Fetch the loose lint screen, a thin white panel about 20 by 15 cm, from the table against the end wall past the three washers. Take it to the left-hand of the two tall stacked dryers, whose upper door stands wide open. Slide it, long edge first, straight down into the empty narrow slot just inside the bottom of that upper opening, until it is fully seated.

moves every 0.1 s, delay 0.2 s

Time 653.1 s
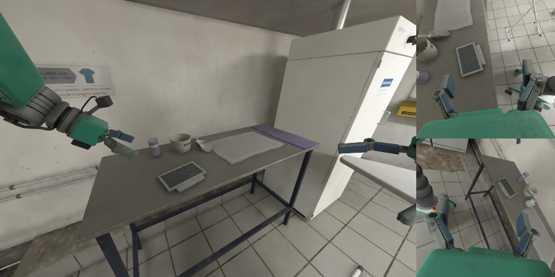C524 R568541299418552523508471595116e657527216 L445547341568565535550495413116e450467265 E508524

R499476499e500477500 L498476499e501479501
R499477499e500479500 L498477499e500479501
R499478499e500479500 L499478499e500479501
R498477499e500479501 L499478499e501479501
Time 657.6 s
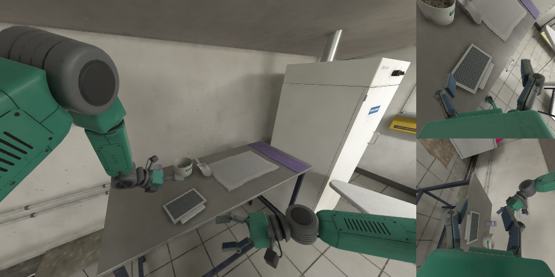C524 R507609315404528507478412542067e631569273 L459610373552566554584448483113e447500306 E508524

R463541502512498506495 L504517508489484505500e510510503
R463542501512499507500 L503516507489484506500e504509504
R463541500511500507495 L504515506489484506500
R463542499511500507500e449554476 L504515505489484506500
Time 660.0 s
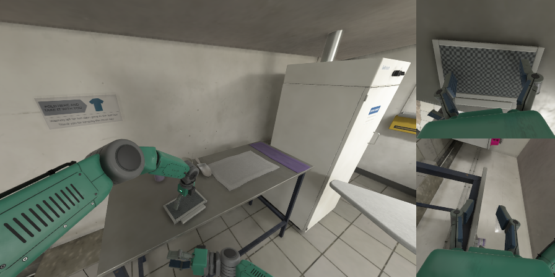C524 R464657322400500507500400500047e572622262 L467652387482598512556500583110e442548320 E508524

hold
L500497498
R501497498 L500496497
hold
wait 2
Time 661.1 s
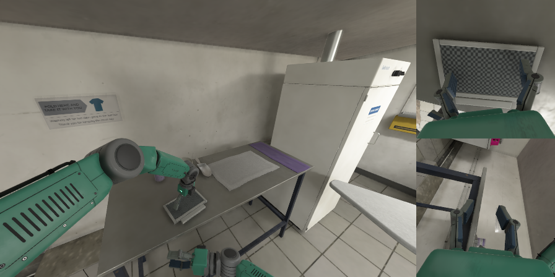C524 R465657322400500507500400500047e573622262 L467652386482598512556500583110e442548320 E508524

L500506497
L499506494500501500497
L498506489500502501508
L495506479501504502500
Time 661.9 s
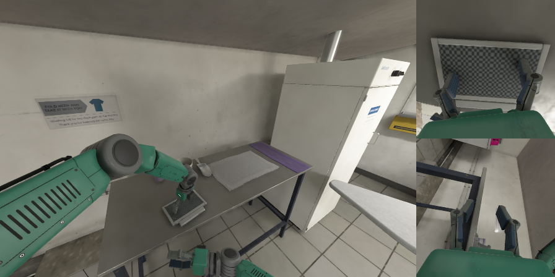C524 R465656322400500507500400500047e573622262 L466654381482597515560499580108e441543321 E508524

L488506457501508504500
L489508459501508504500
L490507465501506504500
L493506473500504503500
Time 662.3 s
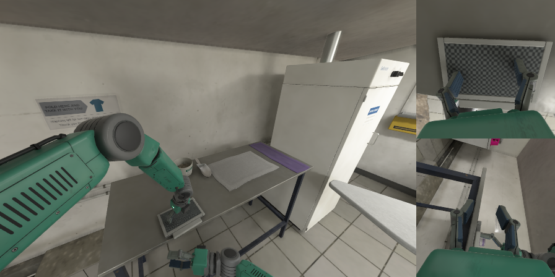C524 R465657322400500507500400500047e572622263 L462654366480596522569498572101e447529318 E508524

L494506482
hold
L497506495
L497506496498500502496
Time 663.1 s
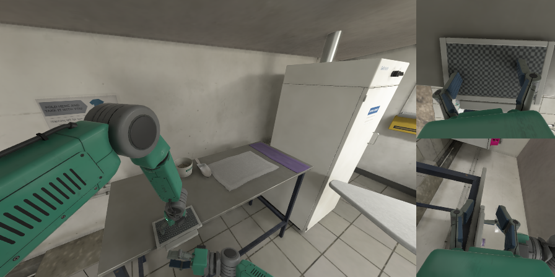C524 R464657322400500507500400500047e572622262 L459654356479595525573498568105e458524314 E508524

L497508496498500502506
hold
L497508496499500501500
hold
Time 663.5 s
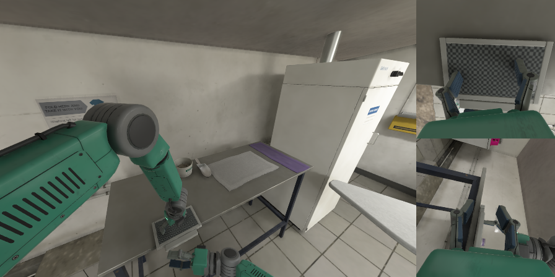C524 R464657323400500507500400500047e572622263 L459654356479595525573499568099e457523314 E508524

hold
hold
R498499503
R496500507500500500495
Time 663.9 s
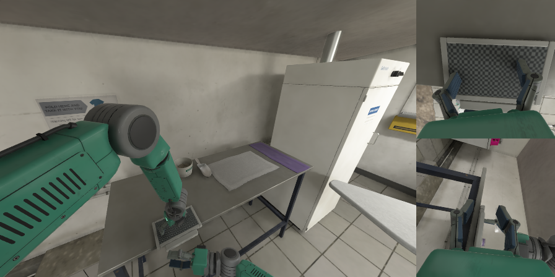C524 R464657322400500507500400500047e572622262 L459654355479595525573498568106e457524314 E508524

R493500514500499500500
R490500518500499500490
R489499518
R489500513500500500489
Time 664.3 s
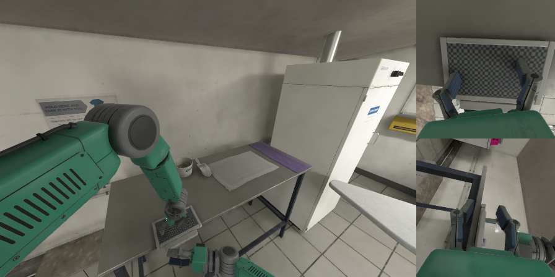C524 R463657325400500507500400500047e568621265 L459654355479595525573499568106e457524314 E508524

R492499509
R495499505
hold
hold
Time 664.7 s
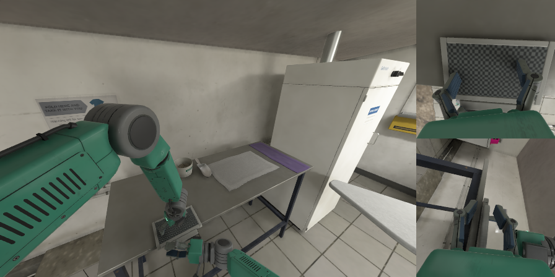C524 R459657331400499506501400500035e559617269 L459654355479595525573499568106e458524313 E508524

R499498500
R499498500500499500465
hold
hold
hold
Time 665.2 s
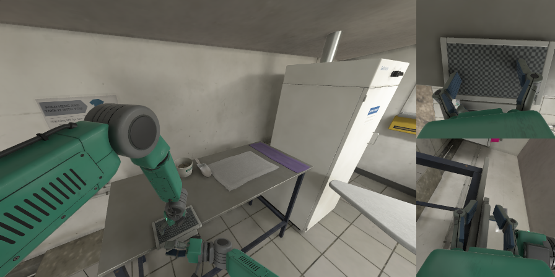C524 R459657332400500507500400500035e558617269 L459654356479595525573498568106e458524314 E508524

hold
hold
hold
hold
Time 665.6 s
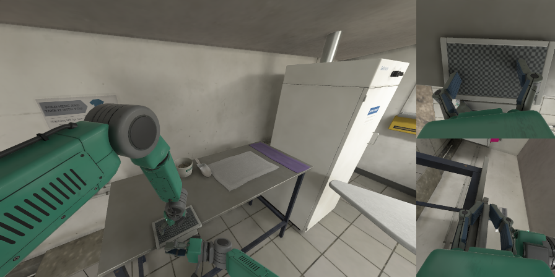C524 R459657332400499507501400500012e558617269 L459654356479594525573499568106e458524314 E508524

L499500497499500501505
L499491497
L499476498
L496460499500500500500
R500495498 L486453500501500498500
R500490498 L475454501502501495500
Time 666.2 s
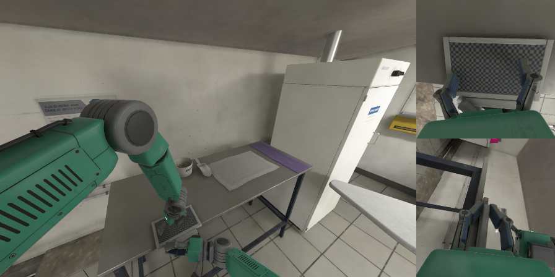C524 R459657332400499506501400500012e558616269 L459650354478595524573500568109e456520312 E508524

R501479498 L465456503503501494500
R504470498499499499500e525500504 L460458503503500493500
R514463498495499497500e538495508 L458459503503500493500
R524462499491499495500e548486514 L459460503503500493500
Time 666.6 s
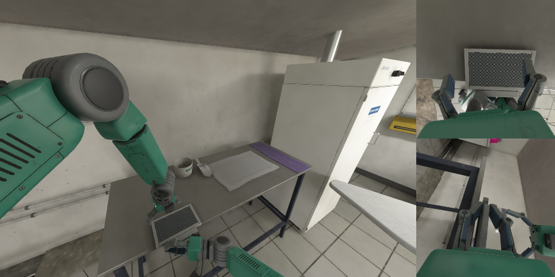C524 R459653332400500506500400501012e562616269 L450632356484595527573493568116e446503308 E508524

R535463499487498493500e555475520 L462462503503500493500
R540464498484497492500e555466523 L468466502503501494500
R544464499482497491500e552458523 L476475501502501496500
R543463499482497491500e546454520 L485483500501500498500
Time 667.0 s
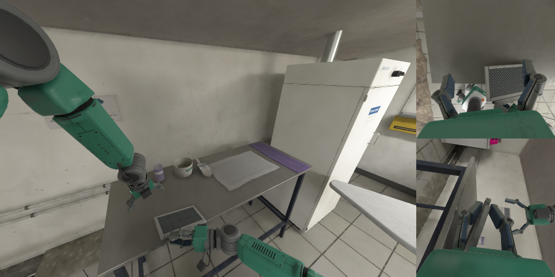C524 R467639331400508504493401512016e582611274 L433616358494595531572483567116e423490302 E508524

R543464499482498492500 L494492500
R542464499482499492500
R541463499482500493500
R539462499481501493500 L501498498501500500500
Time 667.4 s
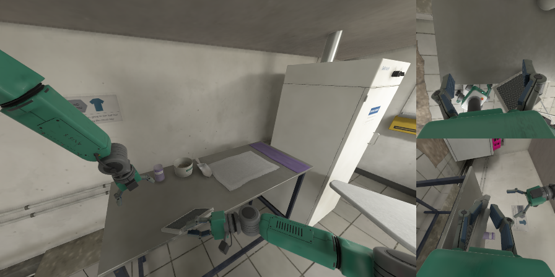C524 R485625331402520498481409537016e603593281 L426609359498594533572478566116e408486297 E508524

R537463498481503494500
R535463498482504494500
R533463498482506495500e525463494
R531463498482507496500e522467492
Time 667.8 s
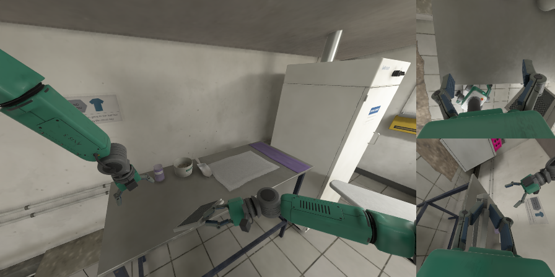C524 R500611331404529494474425560012e617573283 L426609359498594533572478566116e409486297 E508524

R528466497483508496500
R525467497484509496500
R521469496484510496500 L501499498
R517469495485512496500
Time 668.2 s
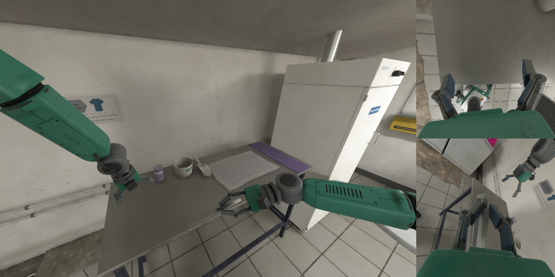C524 R513597330406534496476444580012e627558279 L426609359498594533572478566116e408486297 E508524

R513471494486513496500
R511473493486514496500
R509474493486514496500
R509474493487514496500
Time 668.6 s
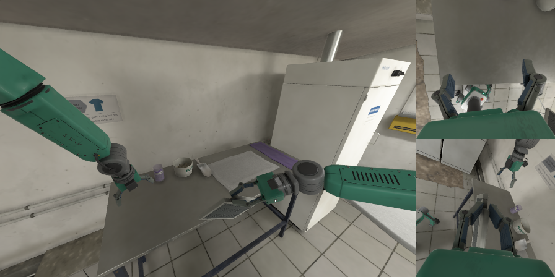C524 R520585329408539503488465593012e633542274 L426609359498594533572478566116e408486297 E508524

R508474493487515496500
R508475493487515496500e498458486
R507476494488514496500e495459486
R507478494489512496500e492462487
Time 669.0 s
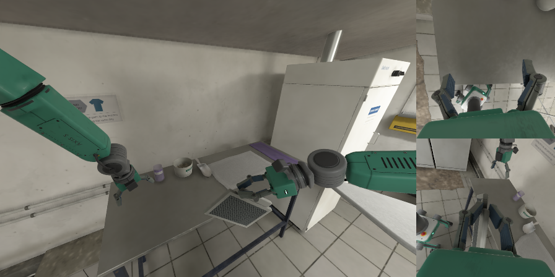C524 R524575326412545514507484598012e635525268 L426609359498594533572478566116e408486297 E508524

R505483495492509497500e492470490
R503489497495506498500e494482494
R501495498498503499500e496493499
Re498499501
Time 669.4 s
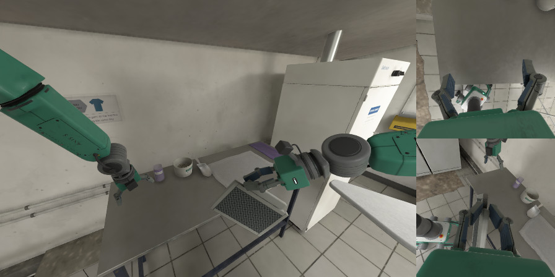C524 R527567325417552521524498597012e633509262 L426609359498594533572478566116e408486297 E508524

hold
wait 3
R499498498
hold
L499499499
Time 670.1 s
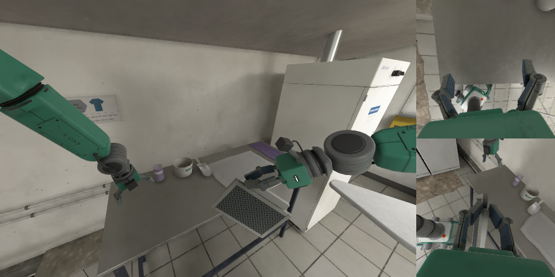C524 R527566324418553522526500596012e633506261 L426608359498594533572478566116e408486297 E508524

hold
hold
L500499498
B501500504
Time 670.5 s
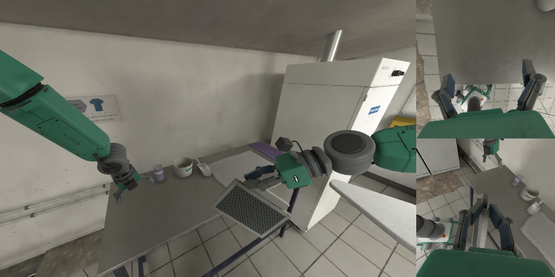C524 R527565324418553522526500596012e632506261 L425608359498594533572478566116e408486297 E508524

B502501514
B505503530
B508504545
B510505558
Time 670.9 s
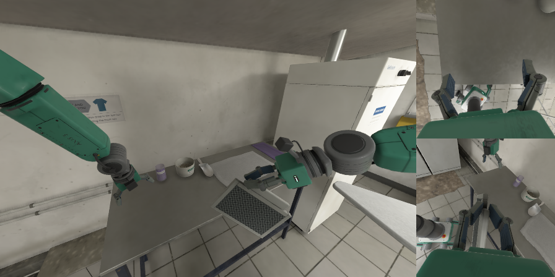C524 R527565324418553522526500596012e632506260 L425608359498594533572478566116e408486298 E508524

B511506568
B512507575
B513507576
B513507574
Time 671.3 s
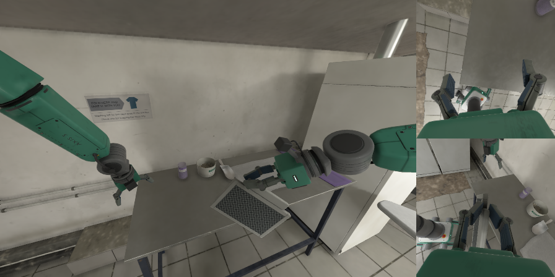C524 R526566324418553522526500597012e632506257 L425609359498594533572478566116e409486298 E507524

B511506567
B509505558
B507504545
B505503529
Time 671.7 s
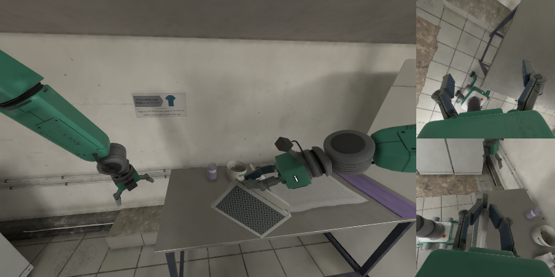C524 R527566324418553522526500597012e634506257 L426609359498594533572478566116e410486298 E508524

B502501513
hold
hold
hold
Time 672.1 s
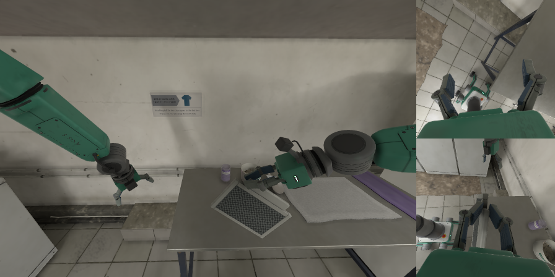C524 R527565324418553522526500596012e634506261 L426609359499594533572478566116e409486296 E508524

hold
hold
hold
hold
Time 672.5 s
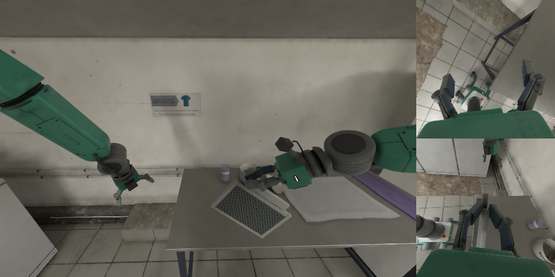C524 R527566324418553522526500596012e632506261 L425608359498594533572478566116e408486297 E508524

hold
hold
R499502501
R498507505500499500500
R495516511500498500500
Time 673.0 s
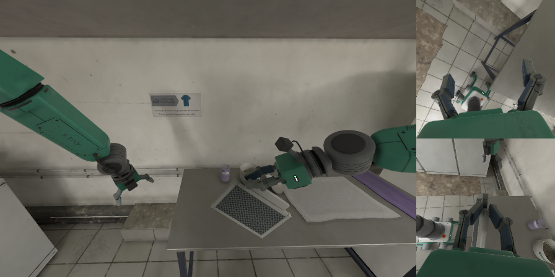C524 R527565324418553522526500596012e632506261 L425609359498594533572478566116e408486297 E508524

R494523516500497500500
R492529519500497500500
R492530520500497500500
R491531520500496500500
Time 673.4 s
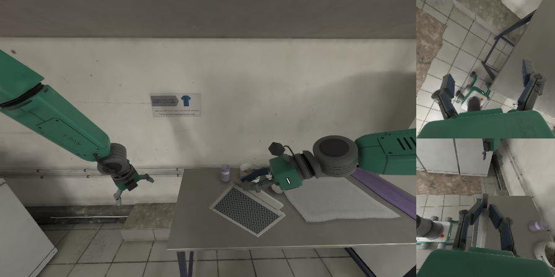C524 R525572329418553520524500597012e631511267 L425608359498594533572478566116e408486297 E508524

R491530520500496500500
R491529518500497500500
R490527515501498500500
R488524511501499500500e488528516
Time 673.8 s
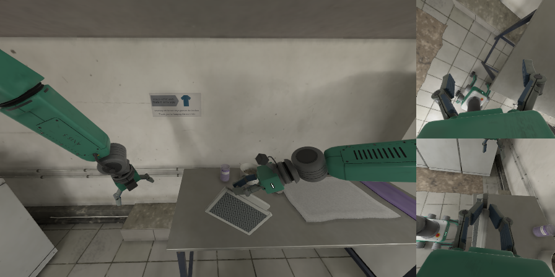C524 R522585337417553515518500598012e626523277 L425609359498594533572478566116e408486297 E508524

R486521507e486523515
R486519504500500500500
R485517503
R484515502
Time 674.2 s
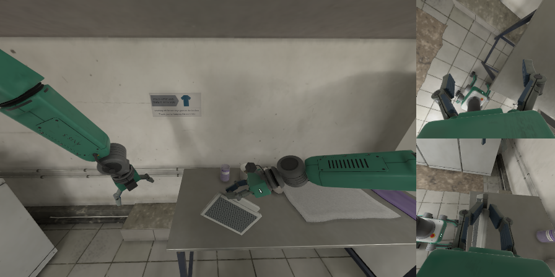C524 R517596343416553513516500599012e621533284 L425609359498594533572478566116e408486297 E508524

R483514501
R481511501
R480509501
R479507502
